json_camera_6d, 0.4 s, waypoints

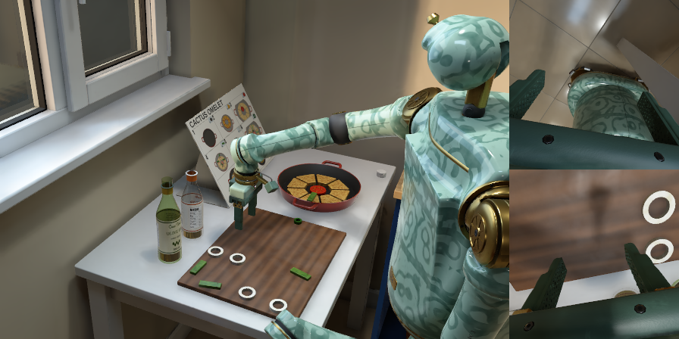R -25 135 1505, -3 88 47, -44 41 -80, 70. L 55 495 1119, -4 89 46, 4 -46 89, 110. Base. Camera 1662, 4 -89 -46
{"right": {"position": [-0.025, 0.135, 1.505], "rotation": [0.899, 0.232, -0.371, -0.436, 0.409, -0.802], "gripper": 0.070}, "left": {"position": [0.055, 0.495, 1.119], "rotation": [-0.999, -0.050, 0.014, 0.036, -0.459, 0.888], "gripper": 0.110}, "base": [0.000, 0.000, 0.000]}

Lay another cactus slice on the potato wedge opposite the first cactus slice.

{"right": {"position": [-0.134, 0.209, 1.408], "rotation": [0.886, 0.249, -0.392, -0.463, 0.400, -0.791], "gripper": 0.070}, "left": {"position": [0.055, 0.496, 1.118], "rotation": [-0.999, -0.051, 0.014, 0.036, -0.459, 0.888], "gripper": 0.110}, "base": [0.000, 0.000, 0.000]}
